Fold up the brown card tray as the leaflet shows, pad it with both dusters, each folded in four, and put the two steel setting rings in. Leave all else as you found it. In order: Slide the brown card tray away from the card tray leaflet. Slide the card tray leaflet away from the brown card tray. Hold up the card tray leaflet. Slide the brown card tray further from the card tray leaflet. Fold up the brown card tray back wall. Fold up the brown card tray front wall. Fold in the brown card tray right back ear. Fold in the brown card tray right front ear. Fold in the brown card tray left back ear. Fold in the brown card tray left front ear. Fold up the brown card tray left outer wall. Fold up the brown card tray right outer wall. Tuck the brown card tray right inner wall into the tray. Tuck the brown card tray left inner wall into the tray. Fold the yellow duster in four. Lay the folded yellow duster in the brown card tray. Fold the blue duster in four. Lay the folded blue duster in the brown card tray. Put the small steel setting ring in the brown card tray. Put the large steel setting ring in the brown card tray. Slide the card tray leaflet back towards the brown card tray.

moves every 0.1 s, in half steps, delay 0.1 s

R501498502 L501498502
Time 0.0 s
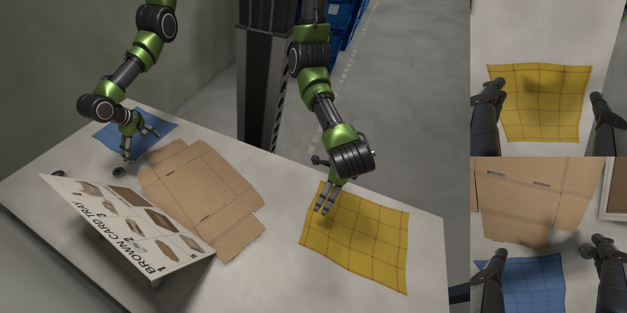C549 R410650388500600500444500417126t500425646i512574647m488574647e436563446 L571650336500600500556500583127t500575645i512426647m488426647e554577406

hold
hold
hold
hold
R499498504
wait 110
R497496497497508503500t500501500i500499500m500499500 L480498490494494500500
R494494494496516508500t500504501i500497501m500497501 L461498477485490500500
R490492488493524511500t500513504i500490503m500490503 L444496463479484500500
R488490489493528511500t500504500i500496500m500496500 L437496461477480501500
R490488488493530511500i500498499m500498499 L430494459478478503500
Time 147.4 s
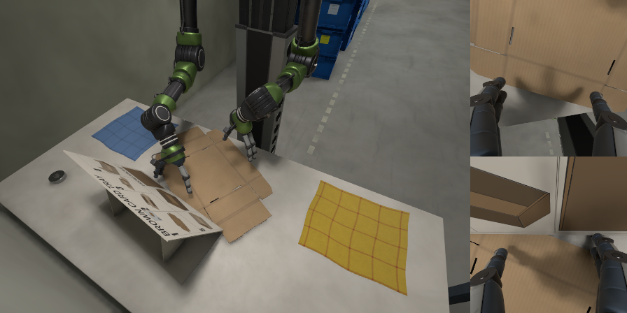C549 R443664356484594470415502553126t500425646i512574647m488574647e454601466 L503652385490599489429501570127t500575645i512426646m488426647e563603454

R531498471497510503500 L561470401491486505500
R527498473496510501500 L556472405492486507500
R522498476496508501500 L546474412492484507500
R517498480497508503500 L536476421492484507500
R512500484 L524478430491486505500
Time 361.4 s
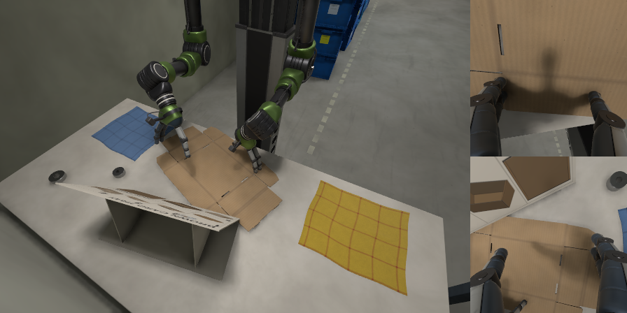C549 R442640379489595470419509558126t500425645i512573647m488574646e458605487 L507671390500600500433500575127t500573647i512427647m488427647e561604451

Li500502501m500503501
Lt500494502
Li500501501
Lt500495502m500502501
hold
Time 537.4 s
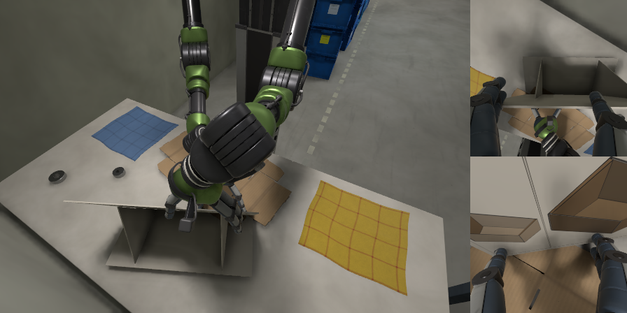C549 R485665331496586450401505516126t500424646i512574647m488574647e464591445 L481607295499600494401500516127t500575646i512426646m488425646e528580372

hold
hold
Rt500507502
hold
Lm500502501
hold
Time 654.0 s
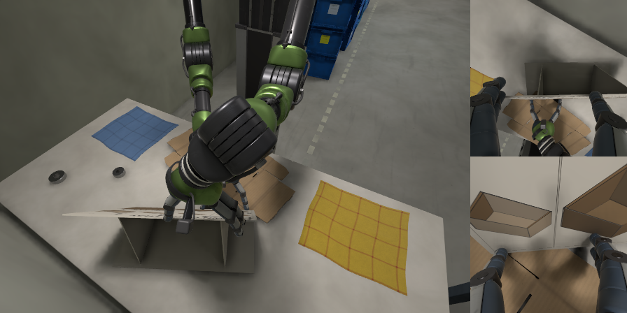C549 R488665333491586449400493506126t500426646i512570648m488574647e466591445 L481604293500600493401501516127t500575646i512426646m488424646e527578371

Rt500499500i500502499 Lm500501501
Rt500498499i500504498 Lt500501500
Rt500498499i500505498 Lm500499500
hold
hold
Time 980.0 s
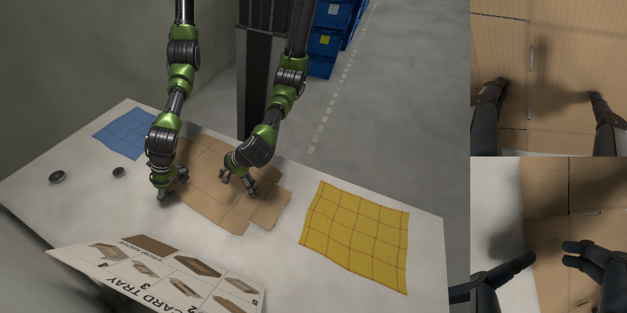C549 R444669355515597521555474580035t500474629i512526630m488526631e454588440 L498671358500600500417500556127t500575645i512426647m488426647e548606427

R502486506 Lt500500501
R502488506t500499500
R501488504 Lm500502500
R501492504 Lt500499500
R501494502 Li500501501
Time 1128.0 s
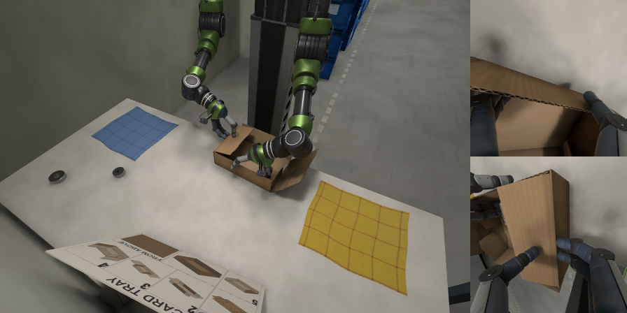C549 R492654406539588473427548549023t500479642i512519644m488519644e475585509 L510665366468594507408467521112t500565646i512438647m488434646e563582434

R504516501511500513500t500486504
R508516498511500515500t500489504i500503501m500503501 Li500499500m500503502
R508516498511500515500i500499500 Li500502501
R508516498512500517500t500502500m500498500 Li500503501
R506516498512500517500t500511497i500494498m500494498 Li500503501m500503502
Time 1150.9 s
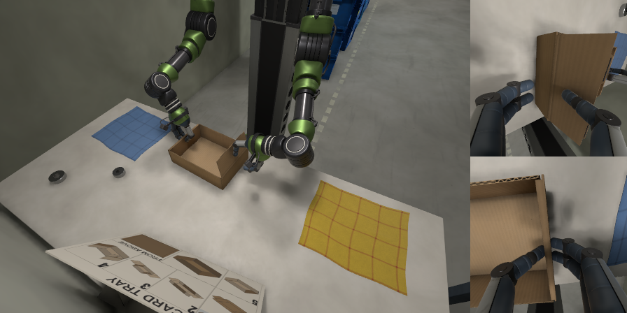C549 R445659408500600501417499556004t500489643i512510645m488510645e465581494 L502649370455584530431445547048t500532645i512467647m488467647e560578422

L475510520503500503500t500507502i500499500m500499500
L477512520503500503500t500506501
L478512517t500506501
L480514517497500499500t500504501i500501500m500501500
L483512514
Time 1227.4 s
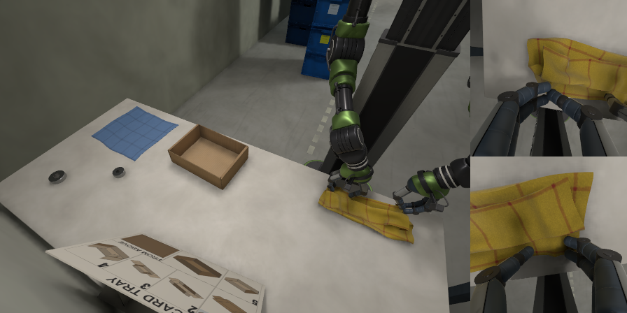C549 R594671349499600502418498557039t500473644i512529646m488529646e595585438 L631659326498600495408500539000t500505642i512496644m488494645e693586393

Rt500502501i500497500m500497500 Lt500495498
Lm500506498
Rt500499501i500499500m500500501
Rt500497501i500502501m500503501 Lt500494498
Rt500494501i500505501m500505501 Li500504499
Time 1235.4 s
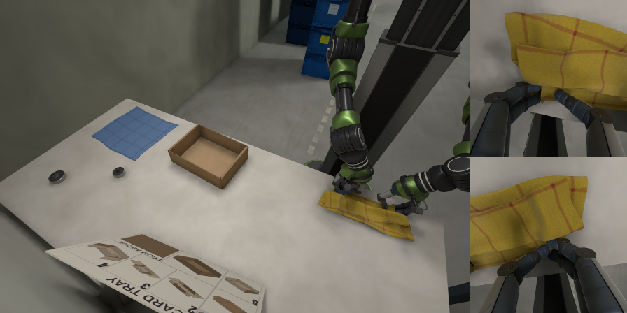C549 R594671349499600502418498557000t500493646i512505647m488504647e595585438 L630672332502600499406502535019t500517643i512481645m488481645e693586392

L495502506t500504501i500499501m500499501
Lt500504502i500497501m500497501
L497504503t500506503i500498502m500498502
L495504504t500503502i500501501m500501501
Lt500499500i500502500m500502500
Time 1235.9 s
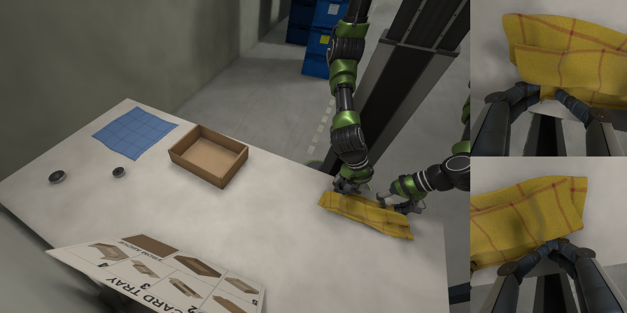C549 R594671349499600502418498557000t500493646i512505647m488504647e595585438 L629671332502600499406502535023t500519644i512479646m488479646e693586391

L495506506t500493498i500507498m500507498
L495506506t500489496i500510497m500509497
L495504506m500508498
Lt500494498i500506499m500506499
L497500503t500496499i500504499m500504499
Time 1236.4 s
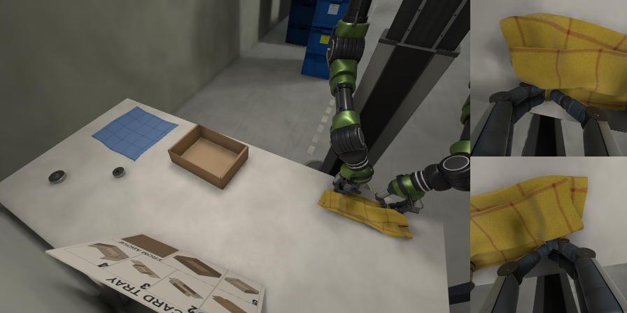C549 R594671349499600502418498557000t500493646i512505647m488504647e595586438 L627672333502600499406502535003t500508641i512488644m488488644e692586391

L495500504t500497500i500504500m500503500
L495500504t500497500m500503500
L495500504t500497499i500504499m500504499
L495502504t500496499m500505499
L495502504i500505499
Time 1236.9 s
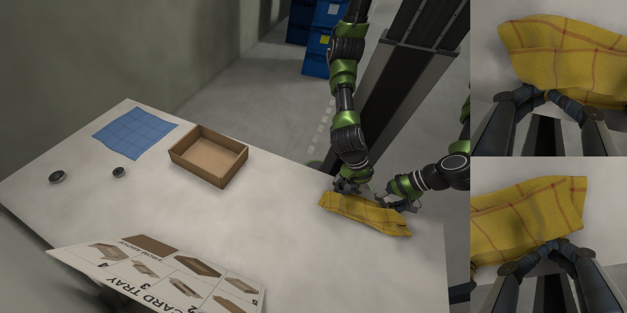C549 R594671349499600502418498557000t500493646i512505647m488504647e595585438 L626672333502600499406502535000t500507641i512490644m488491644e692586390

hold
Lt500495499
hold
Li500505498m500505498
Lt500494498i500506498m500506498
hold
L501502502
R497496503498498501500 L500494500
R495486504 L499484498498502501500
R492474502496496501500 L499472496497504503500i500507498m500506498
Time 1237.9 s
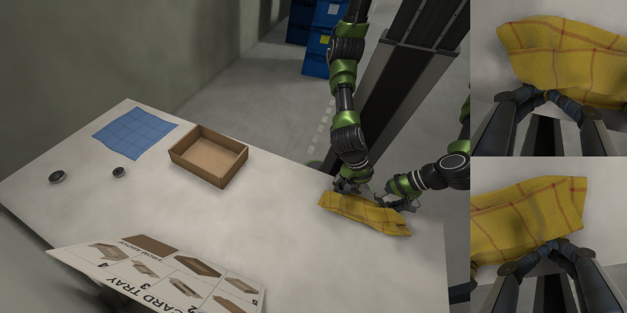C549 R594671349499600502417498556000t500493646i512505647m488504647e595586438 L626671333502600499406502535000t500506642i512491645m488491645e692586391

R492464501494496502500 L498464494495504504500
R492460501494494502500 L498460494495506504500m500506498
R490458501492494502500 L498458494495506504500t500494497
R490460501494494502500 L498458492495506504500i500507497
R490462501494494502500 L497460490497504503500
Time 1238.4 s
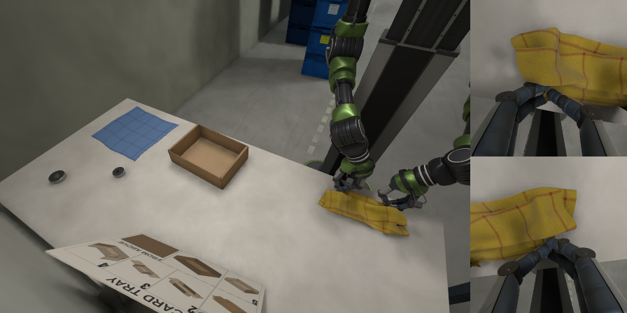C549 R592663349498600497415499553000t500493646i512505647m488504647e596586442 L625663332499600496408501539000t500506643i512491645m488492645e694585393

R491464499494494502500 L498466492497504503500
R492470501 L498472494
L499482498498502501500
R499492503
hold
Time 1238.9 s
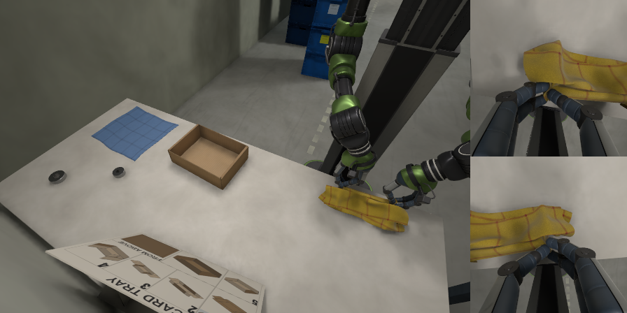C549 R590657348497600494414500551000t500493646i512505647m488504647e596586443 L624657330497600494409500541000t500506643i512492645m488492645e694585393

R501498502 Lt500493497
hold
hold
R495484497 L496482495499502498500
R491468492 L490466488499504498500
R486454488500502500500 L486454483499504498500
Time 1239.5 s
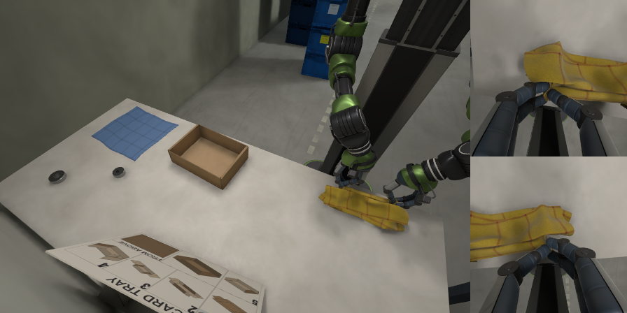C549 R590656348497600494414500551000t500493646i512505647m488504647e596586443 L624657330498600494409500541000t500506643i512492645m488492645e694585393

R484452488 L484452484499504498500
R484452488 L484452484499502496500
R484454490502502499500 L485452486501504496500
R485452492 L485452486501504496500m500506498
R483454493502502499500 L483452486
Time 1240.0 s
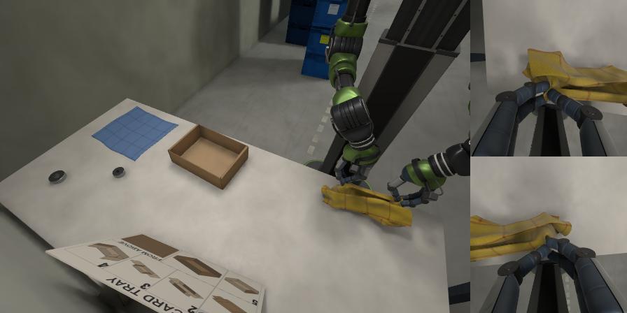C549 R587646345497600494414500551000t500493646i512505647m488504647e595586441 L621646326500600493410502544000t500506643i512492645m488492645e691586389

R484452495502502499500 L484452488499504496500
R484452495 L484452488
R484452495502502499500 L484452490501504496500
R484454495 L484452490
R482454497 L485452492499504498500
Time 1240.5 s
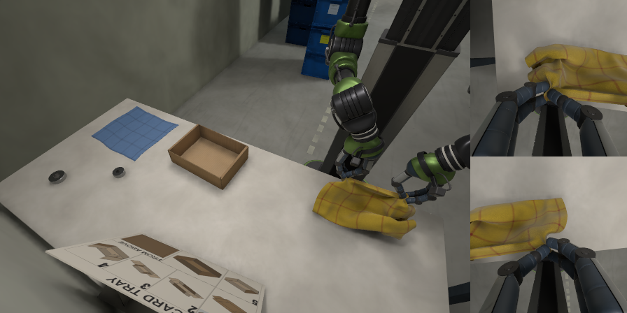C549 R583635344498600496415500553000t500493646i512505647m488504647e594585437 L617635323502600494412505546000t500506643i512492645m488492645e686586383

R482452497500502500500 L483452493500504500500
R481452500 L484452495501506502500
R482452502499502503500 L482452495
R480452502 L482452497499504504500
R480452502 L480452498499504503500
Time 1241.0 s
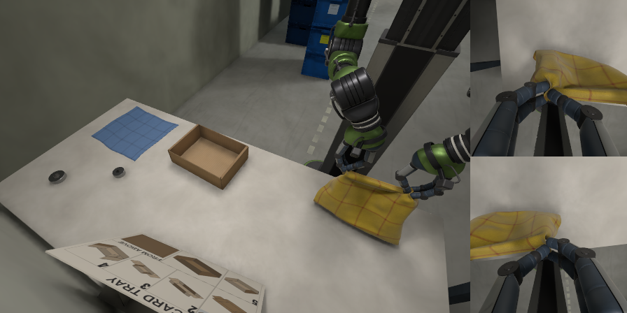C549 R579625343498600495416500554000t500493646i512505647m488504647e592585435 L613625321501600494413504549000t500506643i512492645m488492645e683586379

R478452503 L479452500501504502500
R477452505 L477452501501504502500
R477454505499502503500 L477454501501504504500
R475454508 L477454501
R475452508 L476452503501504502500
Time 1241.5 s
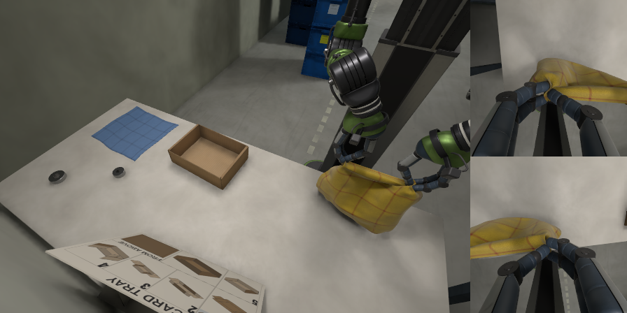C549 R574615343497600495416500554000t500493646i512505647m488504647e591585432 L608615321499600494415502552000t500506643i512492645m488492645e679585375

R475450508 L477452505501506502500
R475452508 L475452506
R476456510 L477454505501504502500
R483468507 L484468503499502503500
R491482505 L493484504
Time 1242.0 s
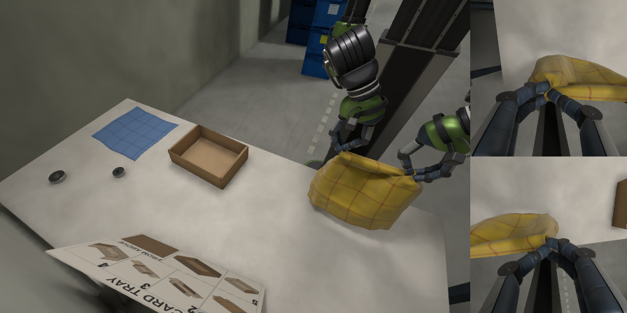C549 R568605344496600495416500555000t500493646i512505647m488504647e588584429 L602605321497600494416501554000t500506643i512492645m488492645e674584371

hold
hold
hold
hold
B500496500
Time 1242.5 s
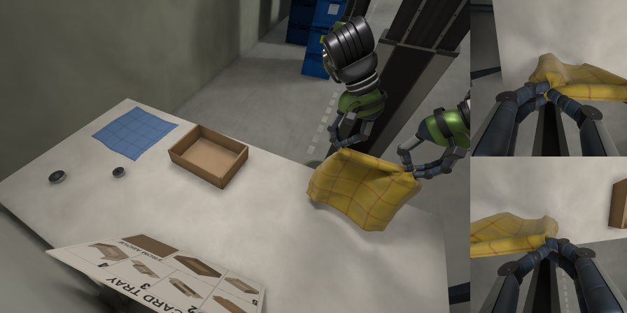C549 R568603345496600495416500555000t500493646i512505647m488504647e588584428 L602603322496600494416500555000t500506643i512492645m488492645e674584371

R501500502498500501500 B500485500
B500470500
B500457500
R487502512 B500448500
B500444501
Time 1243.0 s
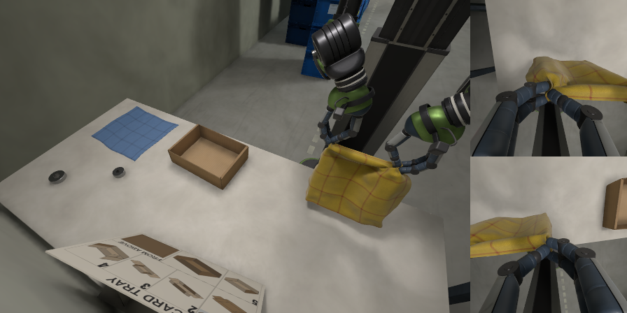C549 R557603352496600494416500555000t500493646i512505647m488504647e574584438 L591604329496600494416500555000t500506643i512492645m488492645e660584380

B500445501
B500450500
L513500494 B500460500
B500473500
B500488500
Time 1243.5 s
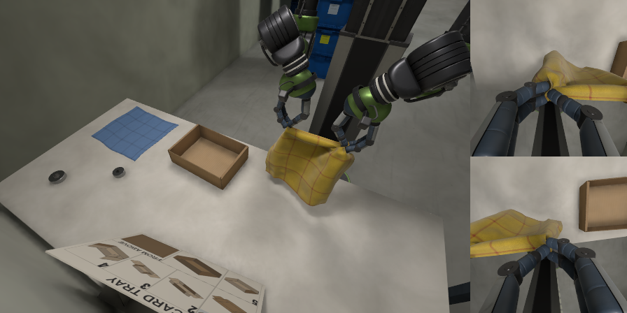C549 R534603367497600493416501554000t500493646i512505647m488504647e555584451 L568603344497600494416501555000t500506643i512492645m488492645e641584393

hold
hold
hold
hold
hold
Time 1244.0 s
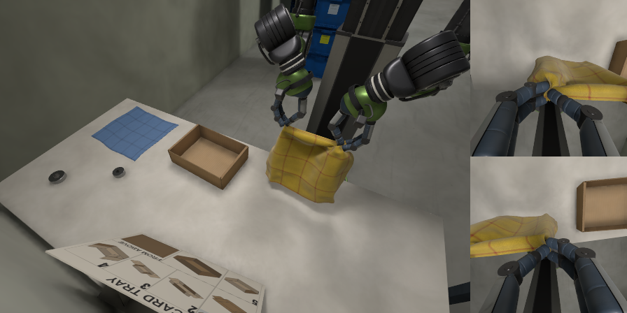C549 R535603367496600494416500554000t500493646i512505647m488504647e555584452 L569604344496600494416500555000t500506643i512492645m488492645e640584394

R495500506 L495498506
R502500506 L502498506
R517500522 L517500520
R532504542502500499500 L536504541502500499500
R541506558 L545508555
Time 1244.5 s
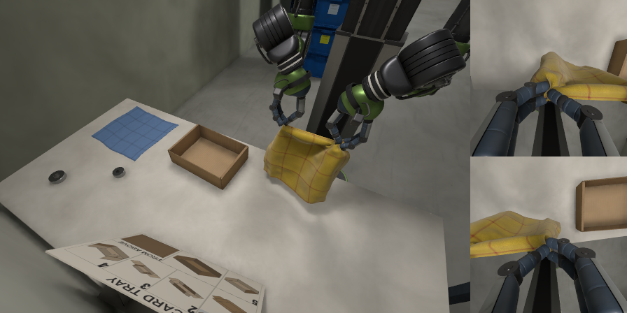C549 R534603368496600494416500555000t500493646i512505647m488504647e555584453 L568603345497600494416501555000t500506643i512492645m488492645e641584394

R543510562504500499500 L546510559503500497500
R536512556 L538512553
R529516545503500497500 L533514544
R521518533503500497500 L524516530504500499500
R515518522 L517516520
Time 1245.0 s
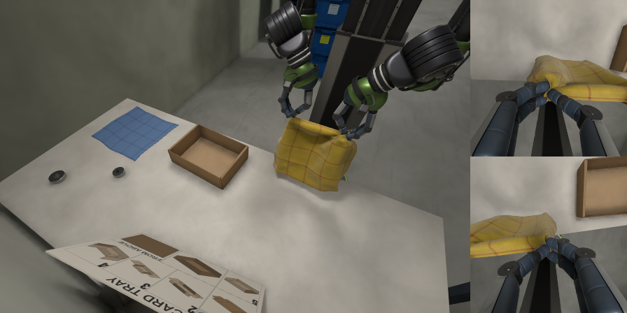C549 R543606381498600496416500555000t500493646i512505647m488504647e561586465 L577606357498600495416501555000t500506643i512492645m488492645e650586404

R508518512 L509518510
R504520505502500499500 L506520505
R500524500 L502524499499500498500
R497526497 L498526494
R494528494 L496528493
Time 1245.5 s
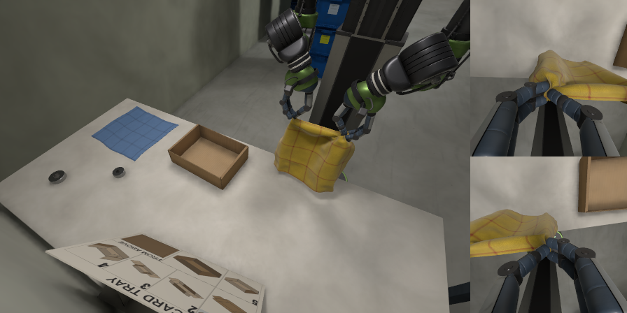C549 R544610382499600497416500555000t500493646i512505647m488504647e562586467 L578610359498600497416500555000t500506643i512492645m488492645e652586406

R493530492 L495530491
R493530490 L494530489
R492532488 L494530487
R489532487 L493530483
R486532483 L490532482
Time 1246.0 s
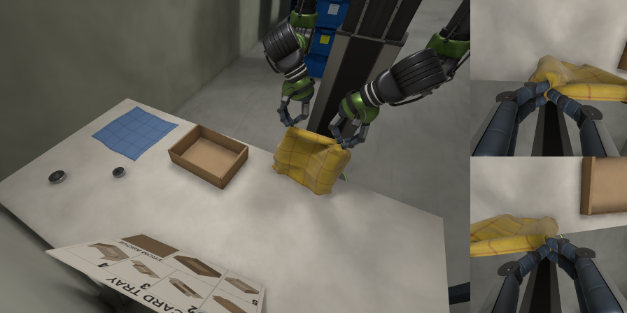C549 R542617380499600497416500555000t500493646i512505647m488504647e561586466 L576617356499600497416501555000t500506643i512492645m488492645e651586405

R486534481 L487534479
R485534478499500503500 L486534477
R482534476 L483534474
R481534474 L483534472499500503500
R478536471 L482536470
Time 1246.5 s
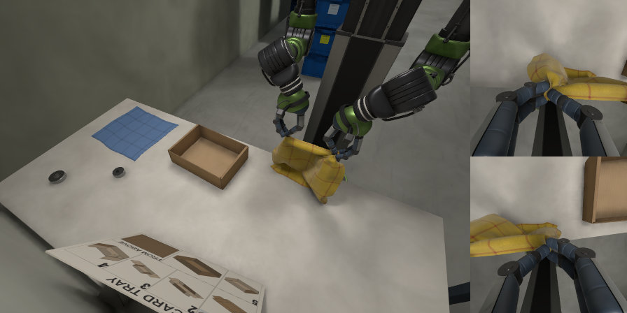C549 R539624375498600497416500555000t500493646i512505647m488504647e560586463 L573624351499600497416501555000t500506643i512492645m488492645e648586402

R477538467498500501500 L481536466
R475538466 L478538463498500501500
R473538462 L475538462
R471540461 L472540458
R470540457 L472540458
